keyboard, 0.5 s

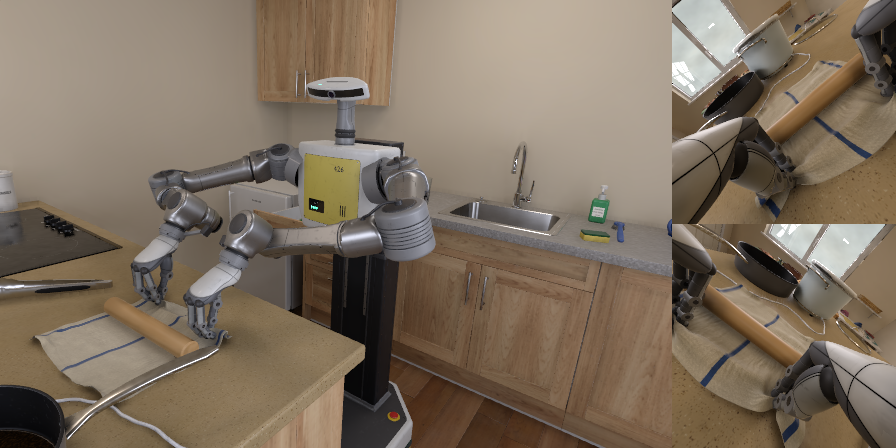R -421 464 888, 0 100 0, -56 0 -83, 0, tips 18 45 135, 26 55 136, 6 54 135, -12 51 132. L -263 473 765, 0 100 0, 65 0 76, 0, tips 17 -41 136, 26 -55 136, 7 -55 136, -11 -52 132. Base. Camera 1400, 1 28 96, 100 -4 0

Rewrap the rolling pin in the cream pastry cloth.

L> d2 r8 w2
